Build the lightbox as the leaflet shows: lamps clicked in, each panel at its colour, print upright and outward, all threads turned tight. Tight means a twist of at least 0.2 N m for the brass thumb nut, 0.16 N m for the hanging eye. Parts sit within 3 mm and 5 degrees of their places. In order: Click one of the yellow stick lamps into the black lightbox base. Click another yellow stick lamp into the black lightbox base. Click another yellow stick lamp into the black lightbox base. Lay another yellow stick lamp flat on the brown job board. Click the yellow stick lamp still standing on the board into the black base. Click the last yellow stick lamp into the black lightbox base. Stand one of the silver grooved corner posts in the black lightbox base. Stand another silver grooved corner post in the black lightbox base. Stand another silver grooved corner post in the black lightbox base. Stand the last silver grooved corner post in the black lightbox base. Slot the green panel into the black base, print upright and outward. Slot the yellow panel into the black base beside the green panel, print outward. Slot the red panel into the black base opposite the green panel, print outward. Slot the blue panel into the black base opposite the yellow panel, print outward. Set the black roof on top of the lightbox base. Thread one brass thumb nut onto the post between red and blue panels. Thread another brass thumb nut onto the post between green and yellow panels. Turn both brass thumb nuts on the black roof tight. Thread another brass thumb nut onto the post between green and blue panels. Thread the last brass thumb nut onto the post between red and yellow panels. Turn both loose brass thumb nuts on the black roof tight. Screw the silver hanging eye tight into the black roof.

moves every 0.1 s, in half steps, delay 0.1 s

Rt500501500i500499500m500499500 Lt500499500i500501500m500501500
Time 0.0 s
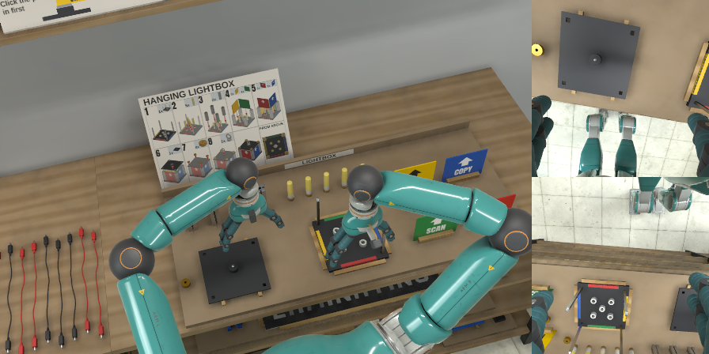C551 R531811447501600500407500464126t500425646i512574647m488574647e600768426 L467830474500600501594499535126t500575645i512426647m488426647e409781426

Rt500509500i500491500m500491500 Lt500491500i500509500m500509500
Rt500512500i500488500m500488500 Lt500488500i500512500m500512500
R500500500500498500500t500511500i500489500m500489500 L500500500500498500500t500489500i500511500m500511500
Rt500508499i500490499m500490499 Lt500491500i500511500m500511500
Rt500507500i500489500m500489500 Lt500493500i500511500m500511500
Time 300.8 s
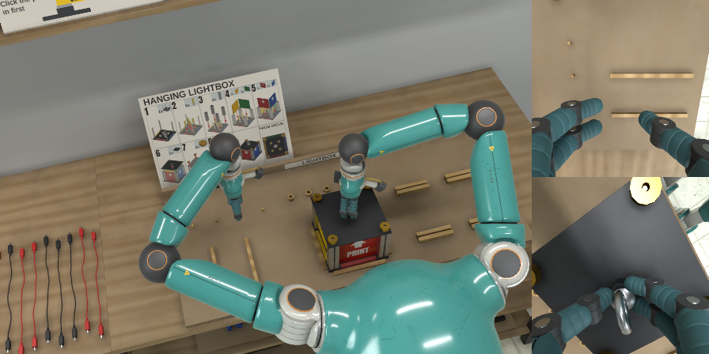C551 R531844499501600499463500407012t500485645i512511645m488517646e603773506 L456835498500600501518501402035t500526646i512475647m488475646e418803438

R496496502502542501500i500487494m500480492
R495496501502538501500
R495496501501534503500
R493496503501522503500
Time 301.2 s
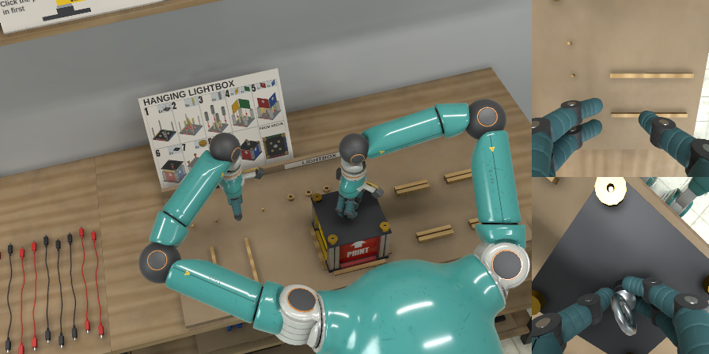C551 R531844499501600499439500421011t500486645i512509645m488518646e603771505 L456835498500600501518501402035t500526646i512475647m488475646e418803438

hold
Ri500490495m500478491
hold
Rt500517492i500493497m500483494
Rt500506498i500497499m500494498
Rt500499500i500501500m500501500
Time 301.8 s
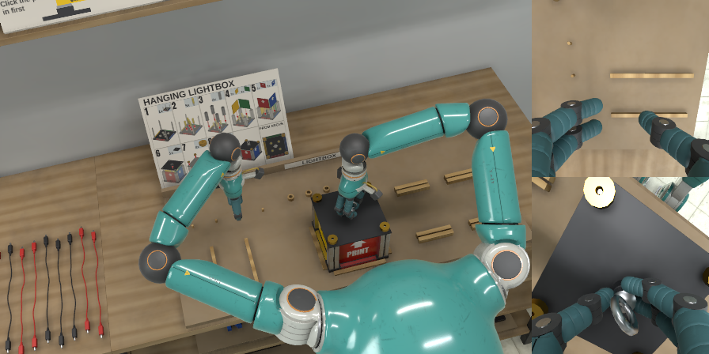C551 R531844499501600499436500423011t500486645i512509645m488519647e604771504 L456835498500600501518501402035t500526646i512475647m488475646e418803438

Rt500498500i500502500m500502500
Rt500497500i500503500m500503500
Rt500497500i500504500m500504500
Rt500488500i500517500m500511500
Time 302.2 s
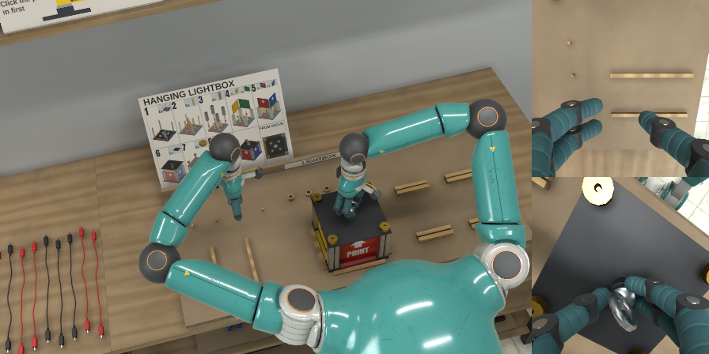C551 R531844499500600500436500423019t500481645i512514646m488521647e603771504 L455835498500600501518501402035t500526646i512475647m488475646e418803438

Rt500482500i500522500m500513500
R500496500t500486500i500523499m500509500
R500476500t500493500i500511500
R502452501i500502500
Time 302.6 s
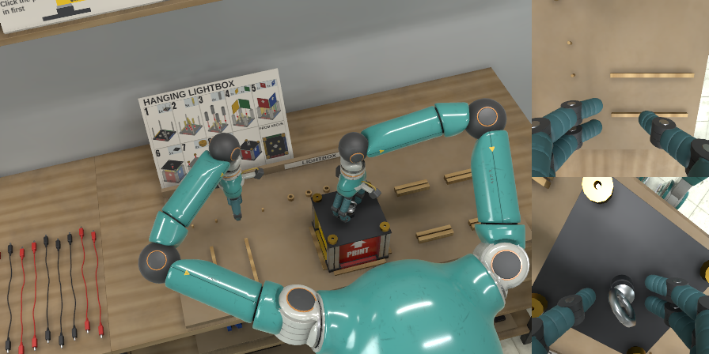C551 R530841500500600500436500423051t500466645i512536646m488532647e604770504 L455835498500600501518501402035t500526646i512475647m488475646e418803438

R515436507i500497501e523496497
R536434514
R567462533
R594490545
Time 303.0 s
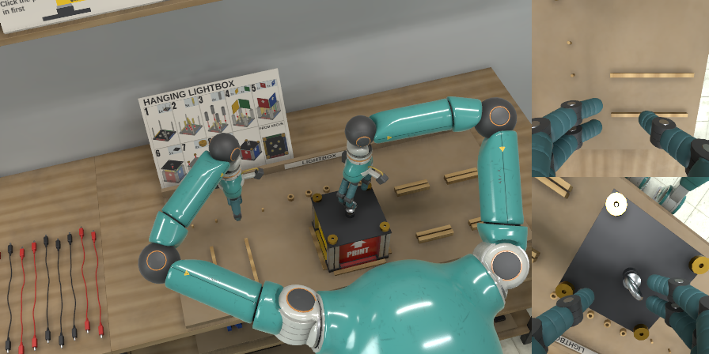C551 R538829503500600500436500423050t500466646i512533647m488532647e613769503 L455835498500600501518501402035t500526646i512475647m488475646e418803438

R607508550
R609510551
R606510549
R606510549e588526478
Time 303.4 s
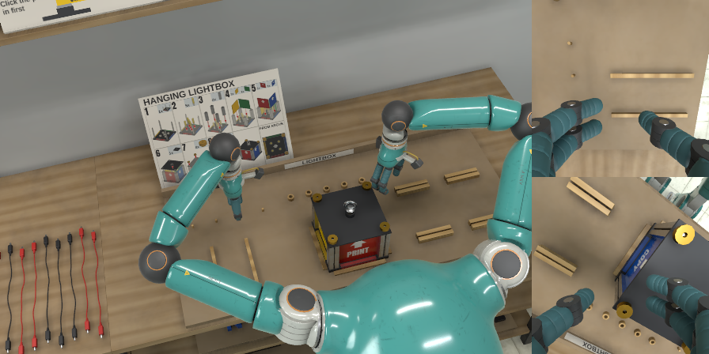C551 R561831514499600499436499423050t500466646i512533647m488532647e635776501 L456835498501600501518501402035t500526646i512475647m488475646e418803438

R607512550e584526473
R607510550
R604510548
R598510547
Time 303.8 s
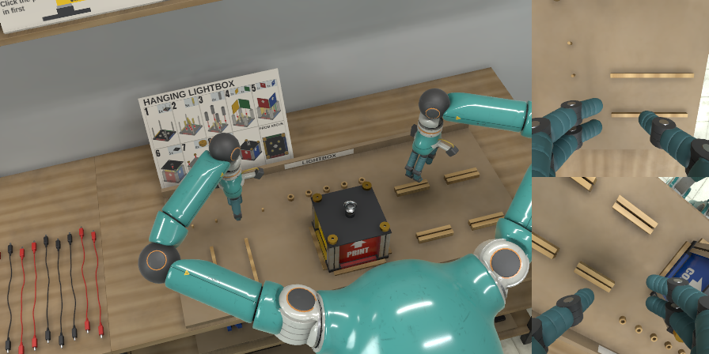C551 R581833523499600499436499423050t500466646i512533647m488532647e649780497 L456835498500600501518501402035t500526646i512475647m488475646e418802438

R576508536
R555506526
R527502514
R507500504
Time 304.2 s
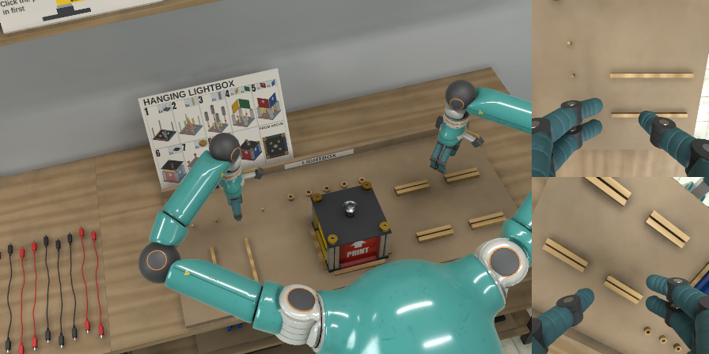C551 R596835530499600499436499423050t500466646i512533647m488532647e659786491 L456835498500600501518501402035t500526646i512475647m488475646e418803438

hold
R498500499501500498500
hold
R500500500
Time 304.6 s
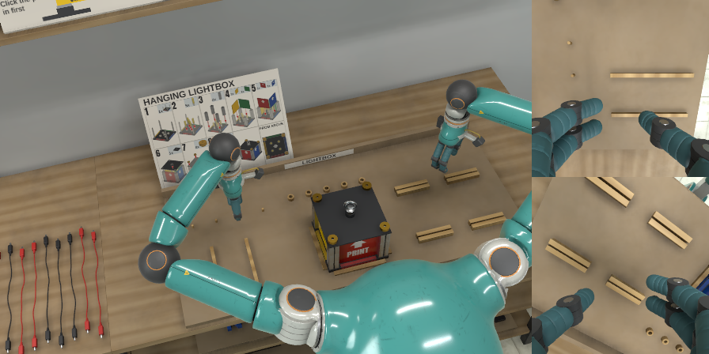C551 R596835530500600500436500423050t500466646i512533647m488532647e659786491 L455835498500600501518501402035t500526646i512475647m488475646e418803438

hold
hold
hold
hold
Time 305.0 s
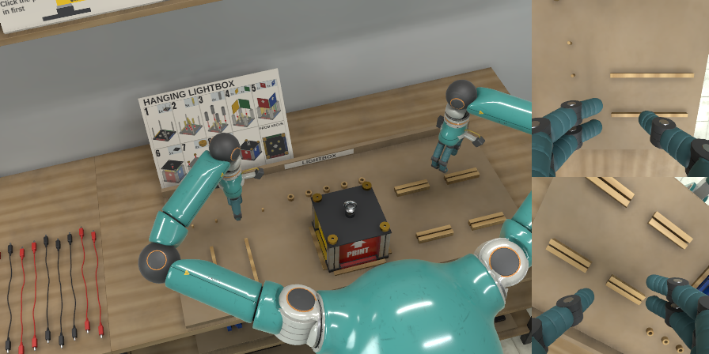C551 R596835530500600500436500423050t500466646i512533647m488532647e659786491 L455835498500600501518501402035t500526646i512475647m488475646e418803438

hold
hold
hold
hold
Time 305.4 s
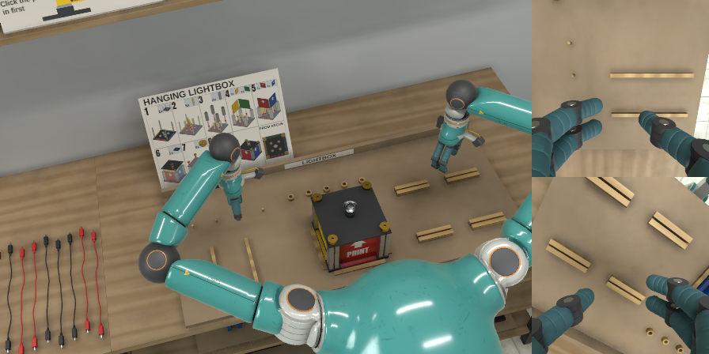C551 R596835530500600500436500423050t500466646i512533647m488532647e659786491 L455835498500600501518501402035t500526646i512475647m488475646e418803438

done
